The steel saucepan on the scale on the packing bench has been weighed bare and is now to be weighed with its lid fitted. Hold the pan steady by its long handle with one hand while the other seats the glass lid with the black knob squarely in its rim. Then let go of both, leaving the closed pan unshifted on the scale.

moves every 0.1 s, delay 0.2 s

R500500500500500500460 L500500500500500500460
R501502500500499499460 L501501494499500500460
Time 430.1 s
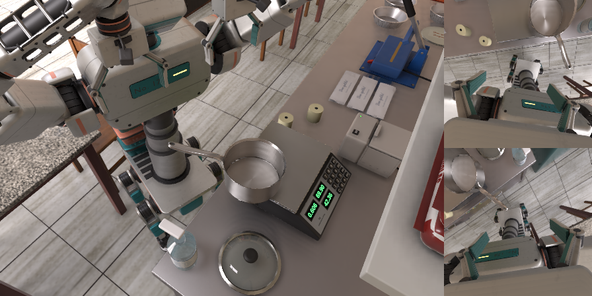C551 R452623386500600500419500441144e385593349 L511623432500600500419500441144e568594483

R503504500500498498460 L501503484499499499460
R507508499499496497460 L503507468498499498460
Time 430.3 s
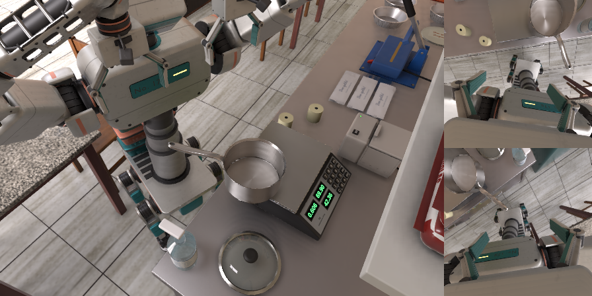C551 R452623386500600500419500441143e385593349 L511623432500600500419500441144e568594483

R510512498499494495460 L504510453496498496460
R512516498498493494460 L505513442495498495472
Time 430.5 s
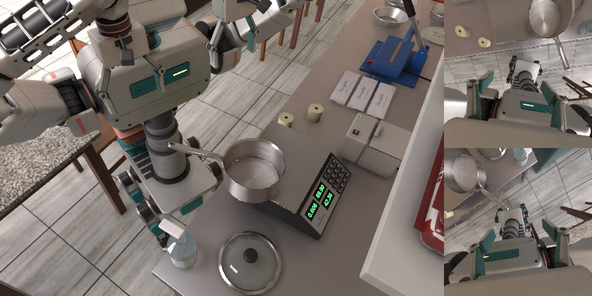C551 R453623387501600500420501440105e385593348 L512623429500600499419500441105e568594482

R513517499499492493469 L505515437494498495500
R513518499498492493500 L505517435494498495500
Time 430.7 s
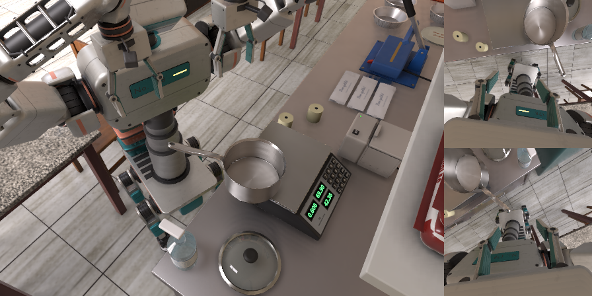C551 R455626386504600499422503437078e386594347 L512625421503600497420500440086e566594478

R513518499499491493500 L506518434493498495500
R513518499498491493500 L506519434493498495500
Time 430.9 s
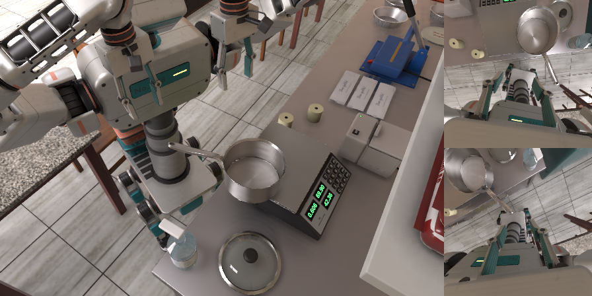C551 R457629386508600498426505433060e387597345 L513628410506600494421501439076e564594472

R513518499499491492500 L506520434493498495500
R512518499498492492500 L505522435493497495500e485513461
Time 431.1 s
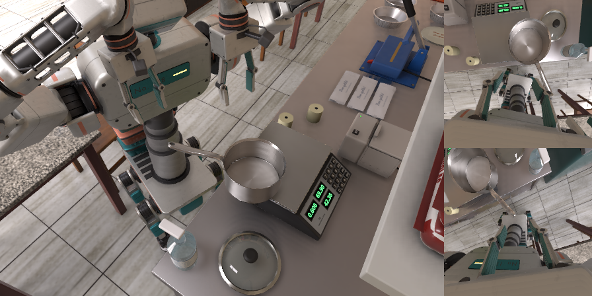C551 R459632386513599498430507429060e387599343 L514631398509599491422501438076e561595465

R512519498499492492500 L505523435493497495500e484516461
R512519499498491493500 L505526436493497495500
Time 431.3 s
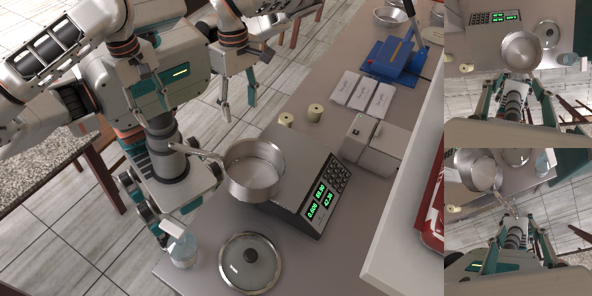C551 R462635386517598498434510426060e388602341 L515635387512599488423501437076e558596459

R512519499499491493500 L506527437493498495500
R512518499498491493500 L505529438493498495500
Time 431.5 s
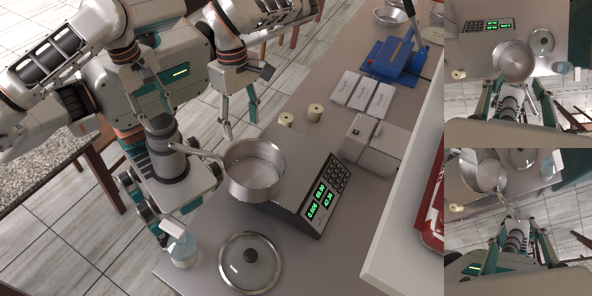C551 R464639385522597498438512422060e388605339 L516639375515598485424501435076e555599452

R511519499499492493500 L505532439493498495500
R510519499498492492500 L505535441493498495500
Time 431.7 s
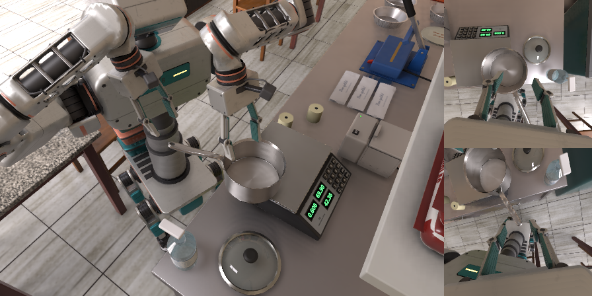C551 R466642385526596498443514419060e388608337 L517644364518597482425501434076e552602445

R510520499499492492500 L505539443493498495500
R510520500498491493500 L505542446493498495500
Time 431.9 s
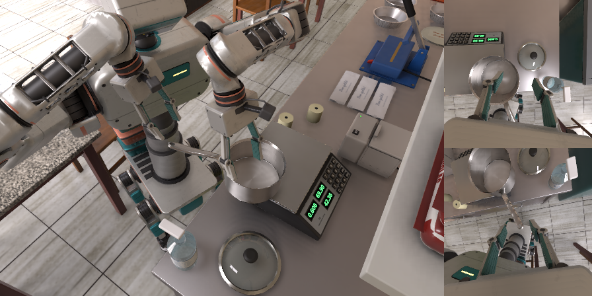C551 R468645385530595498448515416060e388611335 L518649354521595479426501433076e548605439

R509520500498491493500 L504546450493498494500e486535471
R509520499498491493500 L504550455493498494500
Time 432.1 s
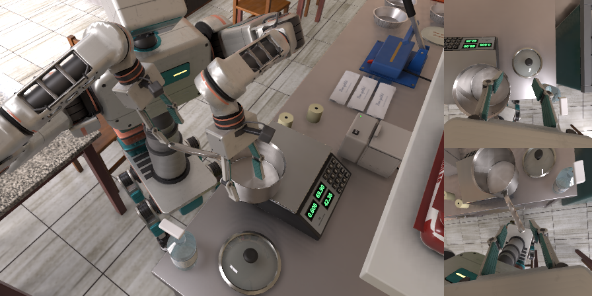C551 R469649385535594499453517413060e387615333 L519656344524594476427501432076e545609433

R508520499499491493500 L504555460493498495500
R508520499499492493500 L503557467493498495500
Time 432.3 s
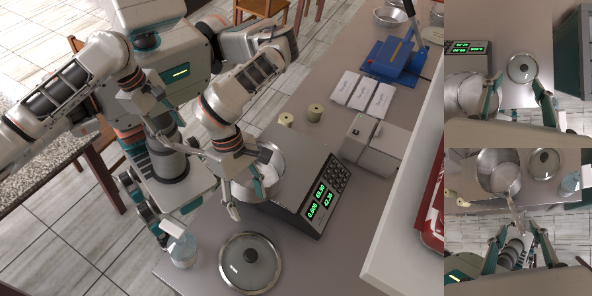C551 R471653385539592500459517411060e387618331 L520664335528592473428501431076e542615428

R507519500499492493500 L502557475493498496500
R505516500499494494500 L501551485495498496500
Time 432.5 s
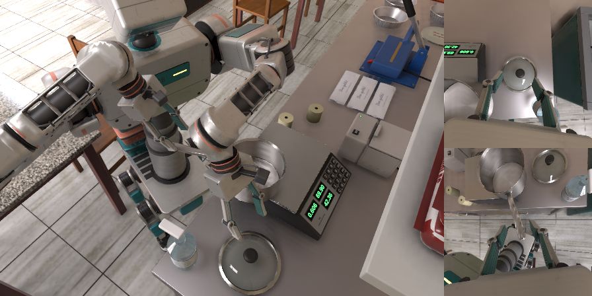C551 R473656385543590501464518408060e386622330 L520674328531590470429501430076e539621423

R504513500499496496500 L501541492496499497500
R502509500499498498500 L500528496
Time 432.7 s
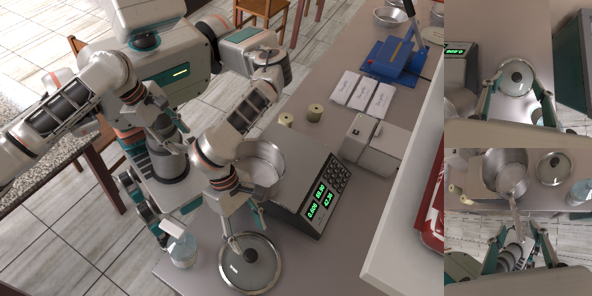C551 R474660385547588503470519407060e385626328 L521684324534588467430501429076e538628420

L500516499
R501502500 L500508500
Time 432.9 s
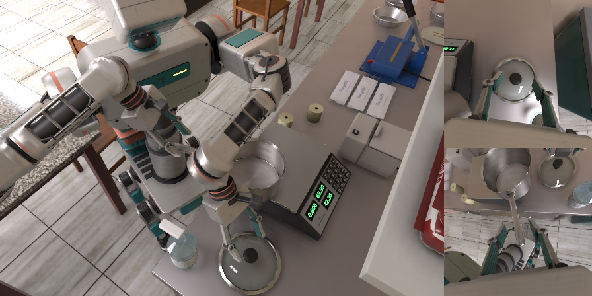C551 R475662384549587503472519406060e384628328 L521691323536587466430501428076e539632419

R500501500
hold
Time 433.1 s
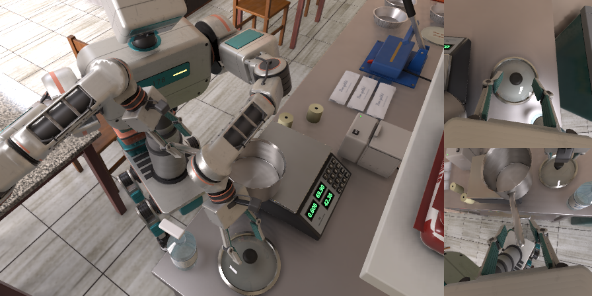C551 R475662385549587503473518406060e384629327 L521694323536587465430500428076e539634418

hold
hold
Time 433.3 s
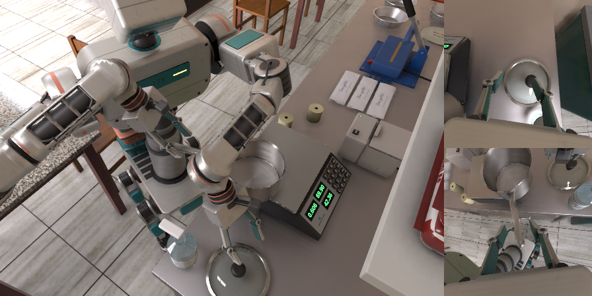C551 R475663385549587503473519406060e384629327 L521694323536587465430500428076e539634418

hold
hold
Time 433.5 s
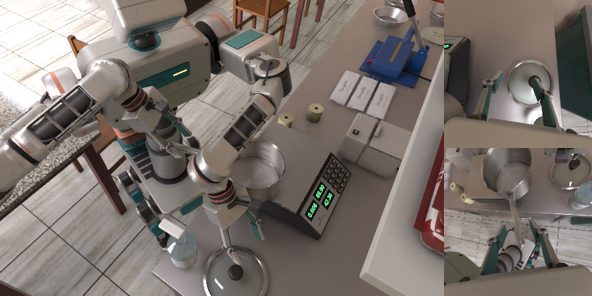C551 R475663385549587503473519406060e384629327 L521694323536587465430500428076e539634418

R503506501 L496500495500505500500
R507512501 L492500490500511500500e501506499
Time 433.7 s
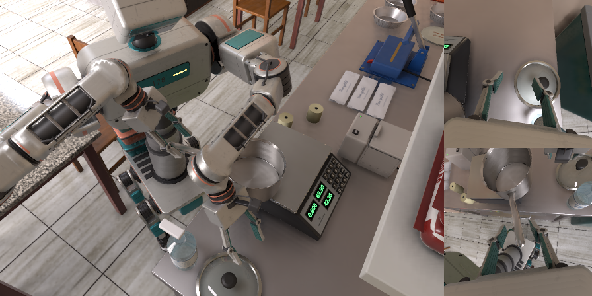C551 R475663385549587503473519406060e384629327 L521694323536587465430500428076e539634418

R510519502 L487500485500517500500e502510499
R511520501 L485501483500520500500
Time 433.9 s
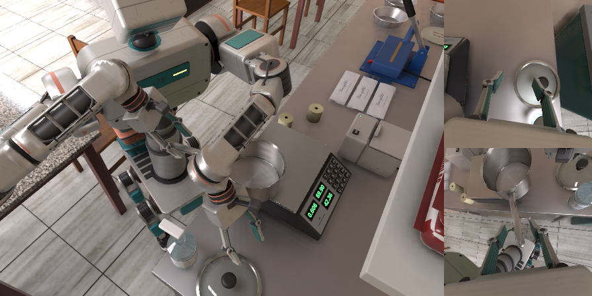C551 R475664385549587503472519406060e384629327 L520694322535587464428500431076e539635418

R510519502 L483501482499522500500
R509517501 L482502482499523500500
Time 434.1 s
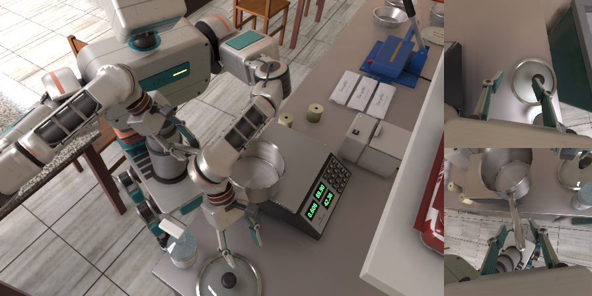C551 R477667385549587503473519406060e386631327 L518694319531587461421500439076e539636418

R507512501500499499500 L483502482500522500500
R504508500500499500460 L484502483500521500500
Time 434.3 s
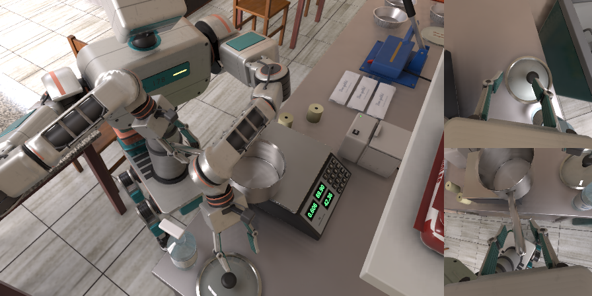C551 R479670385549587503472519406060e388632326 L515694316525587457413500450076e540638418

R502503500500500500460 L487502486500517501500
R501501500500500500460 L490502490499512501500
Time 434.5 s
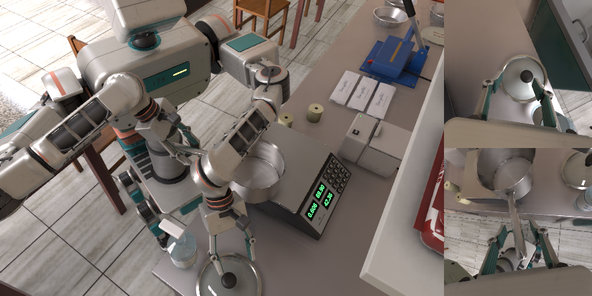C551 R480673385549587503473519406060e389633326 L512695313519587454407501462076e539639417

R501500500500500500478 L495502495499507500500
hold
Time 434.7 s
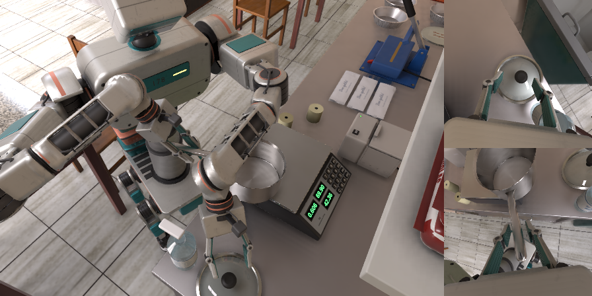C551 R480673385549587503473519405026e389634326 L510695310514587452404500472076e539641417

L499500499500501500500
R500500500500500500493
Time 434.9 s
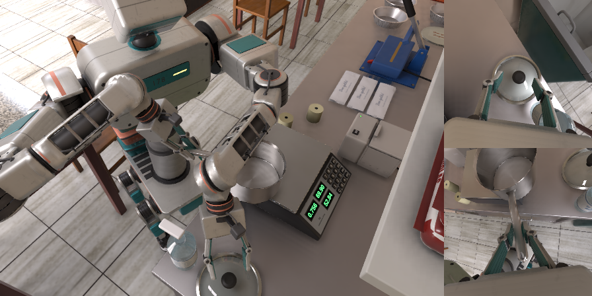C551 R480673385549587503473518405023e389634326 L509695310512586451403500476076e539642417

R500500500500500500504
hold
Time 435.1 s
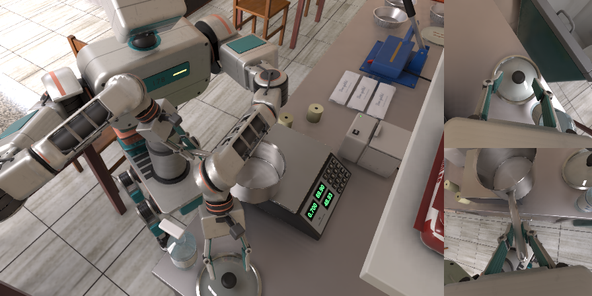C551 R480673385549587503473518405023e389634326 L509695309512586451403500476076e539642417

hold
L499509496500501500500
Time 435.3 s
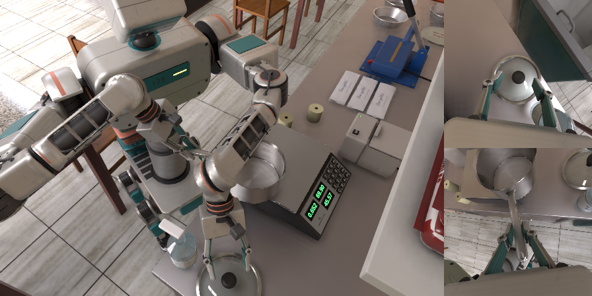C551 R480673385549587503473518405023e389634326 L509695309512587451403500476076e539642417

L498519492500502500500
L497527490500503500500
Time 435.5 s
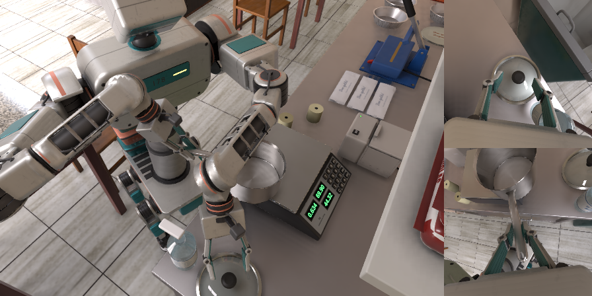C551 R480673385549587503473518405023e389634326 L509695309512587451403500476076e539642416

L498526492
L499519495
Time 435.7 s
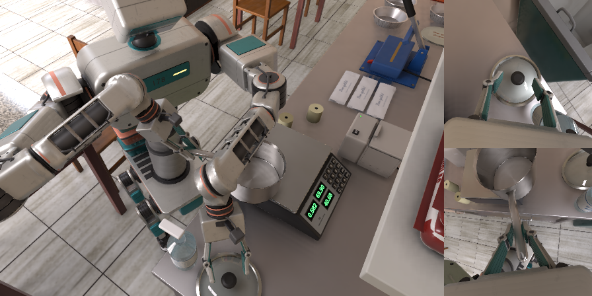C551 R480673385549587503473518405023e389634326 L508699308511587451403500477076e538643416

L500513497500501500500
hold
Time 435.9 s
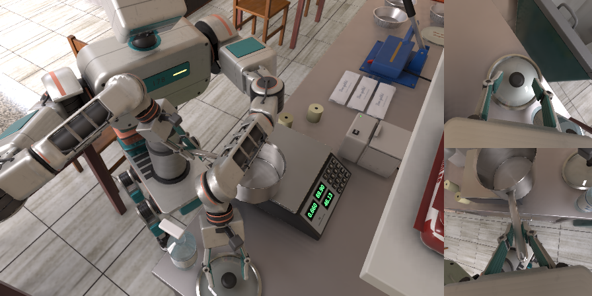C551 R480673385549587503473518405023e389634326 L508704306511587451402500479076e536647415

hold
hold
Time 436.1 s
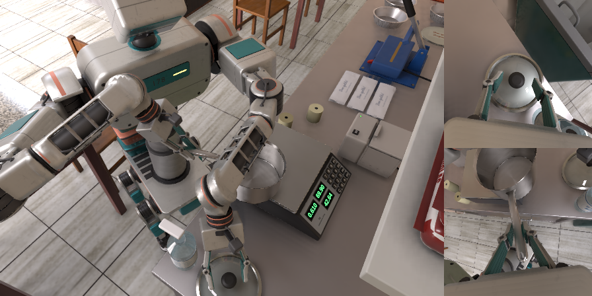C551 R480673385549587503473518405023e389634326 L508706306510587451402500479076e536648415

hold
L500500500500500500460
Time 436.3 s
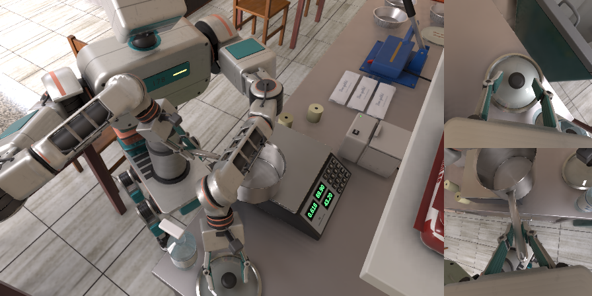C551 R480673385549587503473518405023e389634326 L508706306510587451402500479076e536649415

L500500500500500500460
L500500500500500500460
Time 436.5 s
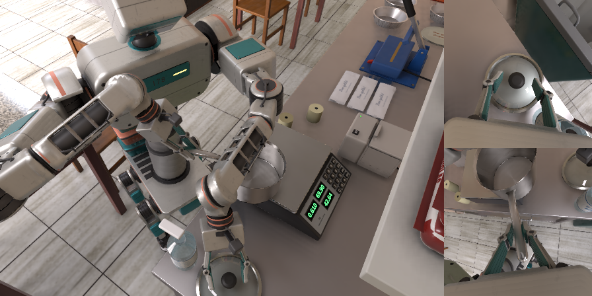C551 R480673385549587503473518405023e389634326 L508706306510587451402500479076e536649415

L500500500500500500460
L500500500500500500460
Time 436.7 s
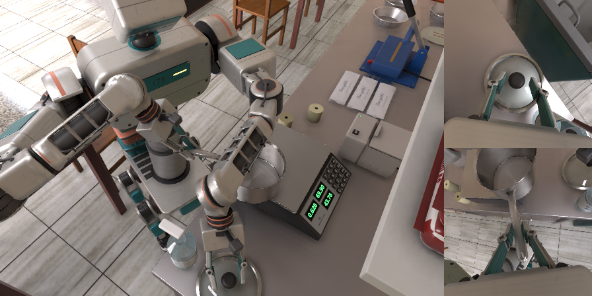C551 R480673385549587503473518405023e389634326 L508706306510587451402500479048e536649415

hold
L502496500
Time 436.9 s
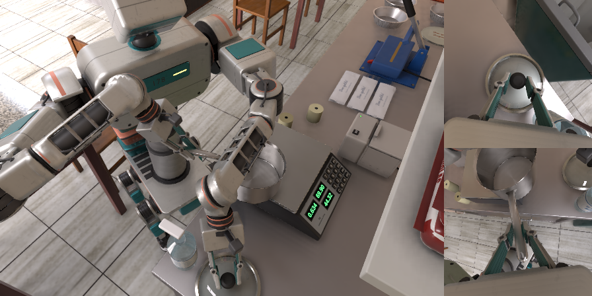C551 R480673385549587503473518405023e389634326 L508706306510587451402500479040e536649415

L506488500
L513474500
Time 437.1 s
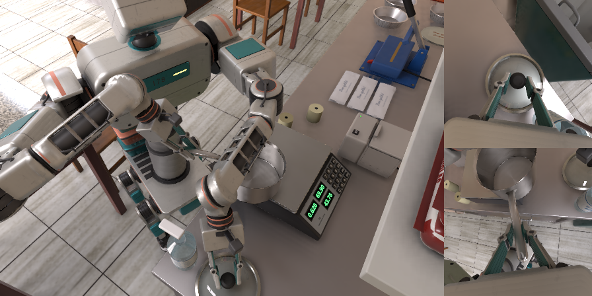C551 R480673385549587503473518405023e389634326 L508706306510587451402500479039e536649415

L519460501
L523449503e509476507
